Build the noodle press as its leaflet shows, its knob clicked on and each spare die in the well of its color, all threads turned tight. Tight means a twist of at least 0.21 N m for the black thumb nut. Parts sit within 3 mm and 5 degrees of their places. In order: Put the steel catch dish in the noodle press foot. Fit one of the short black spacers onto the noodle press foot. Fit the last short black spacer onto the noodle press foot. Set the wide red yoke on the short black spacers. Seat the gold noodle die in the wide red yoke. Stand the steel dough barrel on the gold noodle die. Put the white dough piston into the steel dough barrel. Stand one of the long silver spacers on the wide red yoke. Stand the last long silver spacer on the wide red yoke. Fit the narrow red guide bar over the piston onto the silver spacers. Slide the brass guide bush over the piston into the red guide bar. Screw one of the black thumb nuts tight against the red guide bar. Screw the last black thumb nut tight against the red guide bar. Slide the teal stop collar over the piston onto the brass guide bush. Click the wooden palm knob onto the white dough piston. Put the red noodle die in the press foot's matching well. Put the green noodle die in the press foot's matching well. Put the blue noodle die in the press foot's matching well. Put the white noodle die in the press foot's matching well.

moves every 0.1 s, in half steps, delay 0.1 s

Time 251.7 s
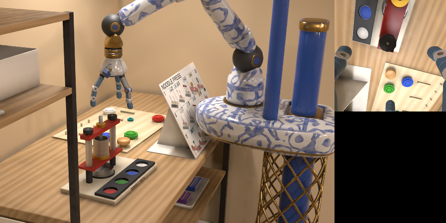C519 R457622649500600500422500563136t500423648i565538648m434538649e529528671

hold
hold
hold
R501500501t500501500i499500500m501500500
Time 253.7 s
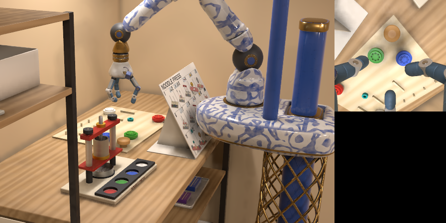C519 R460637697500600500401500512054t500457645i527515634m474515634e526526692

R502528566501478501500t500512490i497498500m503499500
R504530565501478501500t500510494m502499500
R505530566500478500500t500506499i498499499m502499499
R505532566500478500500t500500502i492496496m508495496
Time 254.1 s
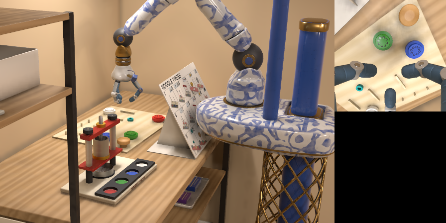C519 R461643712500600500400500495038t500471633i523513633m477513633e523528700

R502532566500478500500t500496501i499500500m500500499
R505532566500478500500t500500498i501501501m499501501
R504530565501478501500t500504498
R504530565501478501500
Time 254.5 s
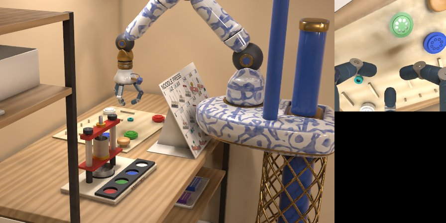C519 R462650727500600500403500478036t500470634i521512632m479512632e520532709

R505532564500478500500
R504532565500478500500
R505534566501478501500
R505534564500478503500
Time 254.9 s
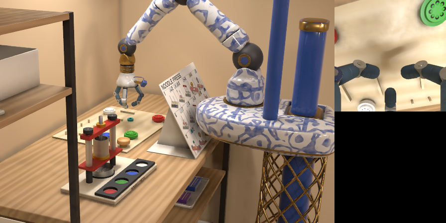C519 R463658741500600500408500461035t500474633i522513633m478513633e517538719

R505534561500480500500
R504534559500480500500
R502532549501482501500
R503528540501486501500
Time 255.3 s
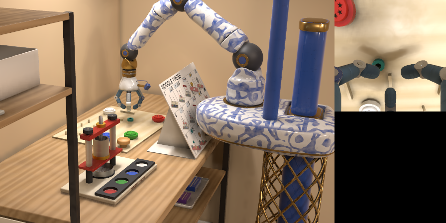C519 R464665755500600500415500447035t500474633i522513633m478513633e516545729

R503524525500492500500
R502518516500496500500
R500508506
hold
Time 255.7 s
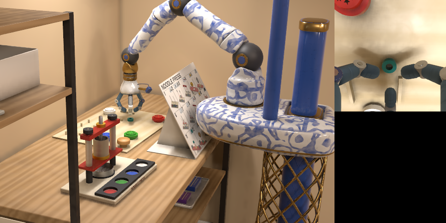C519 R464670760500600500419500442035t500474633i522513633m478513633e516550734

hold
R500518500
R501536501501498501500
R501544501
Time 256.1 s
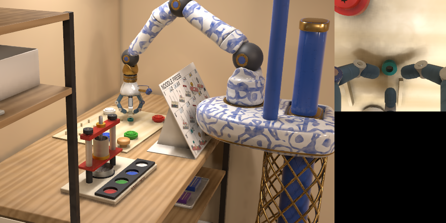C519 R464673760500600500419500442035t500474633i522513633m478513633e515551735

R503540500
R503526500501500499500
hold
R500506500
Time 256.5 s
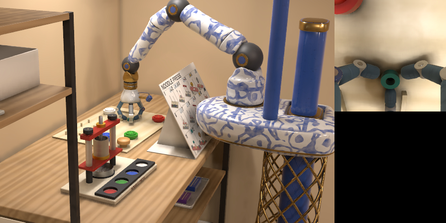C519 R465680760500600501419500441035t500475633i522513632m478513632e513556736

Rt500503500i498499500m502499500
Rt500505500i496498500m504497500
hold
Rt500504501i497498501m503498501
Ri497498501m503498501
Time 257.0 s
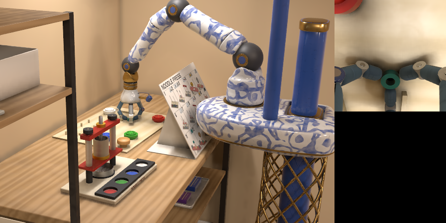C519 R465680760500600501419500441028t500479632i519511632m481511632e512556735

Rt500502501i497498501m503498501
Rt500503501i497498501m504498501
Rt500499500i499499500m501500500
Rt500501498i497498498m503498498
Rt500503497i494497496m506497496
Ri494497496m506497496
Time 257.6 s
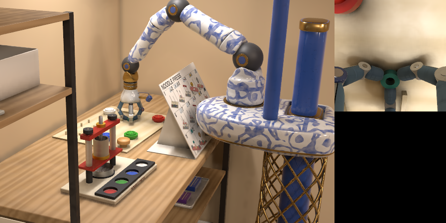C519 R465680760500600501419500441023t500480632i517510632m483509632e512556735

Rt500504498i494497497m506497497
hold
Rt500504499
hold
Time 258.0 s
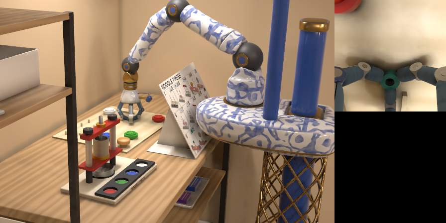C519 R465680760500600501419500441021t500481631i516509631m484509631e512556736

R501500499
R500486497
R498468493
R495448473e508460472
R491436452
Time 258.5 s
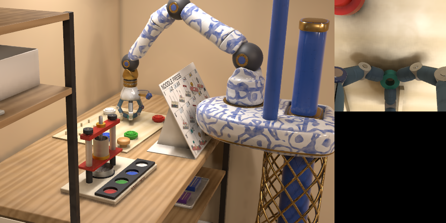C519 R465675759500600501419500441021t500481632i516510631m484509631e513554735

R488436429500500500500
R484444415
R482452410
R480456406
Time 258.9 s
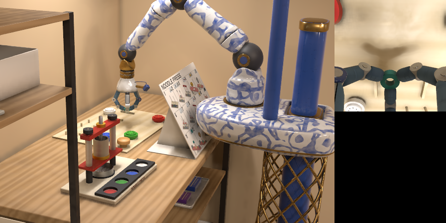C519 R461661740499600501419500441021t500481632i516510631m484509631e516541721

R481458401
R481458404
R483458406
R483456406
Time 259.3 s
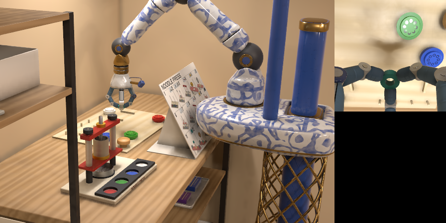C519 R457653721499600501419500441021t500481632i516510631m484509631e516536711

R483456406
R483456406
R484456407i495496497m505496497
R486454405
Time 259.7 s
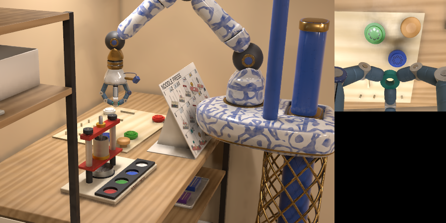C519 R453643700499600501419500441021t500481632i516510631m484509631e518532701

R487456407
R487456407
R489458405
R489458403
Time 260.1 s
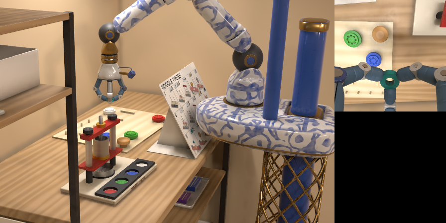C519 R450633679499600501419500441021t500481632i516509631m484509631e520530691

R491462403
R493466401499502501500
R496470398
R498474398500500500500
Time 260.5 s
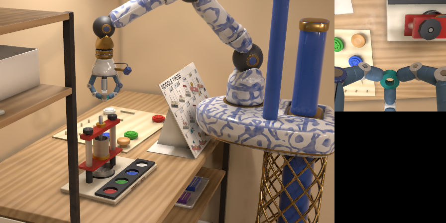C519 R448624654499600501418500442021t500481632i516509631m484509631e520532680

R500480397
R503488397
R504498401
R504508412
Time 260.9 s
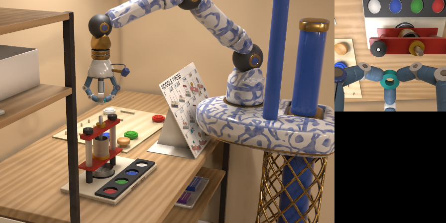C519 R448621634499600501419500442021t500481632i516509631m484509631e518537672

R505518438499500501500
R504524467
R503516489
hold
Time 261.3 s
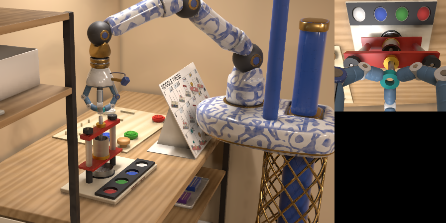C519 R449625622499600501418500442021t500481632i516509631m484509631e516543664

hold
hold
hold
R499504499500500497500
R499508499501500496500
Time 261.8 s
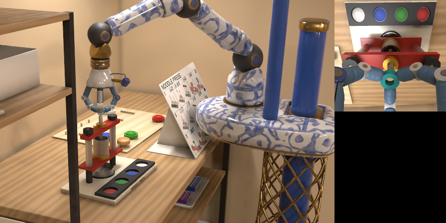C519 R449625622499600501419500442021t500481632i516509631m484509631e516543664

R499510499501500496500
R500510500
R500510500
R500510500
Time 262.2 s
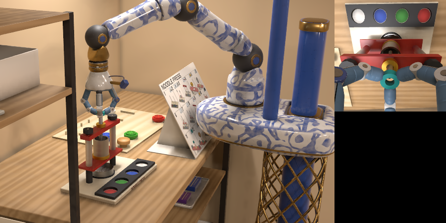C519 R449627622502600501419502442021t500481632i516509631m484509631e515545663

R500510500
R501510501
R501510501
R500510500
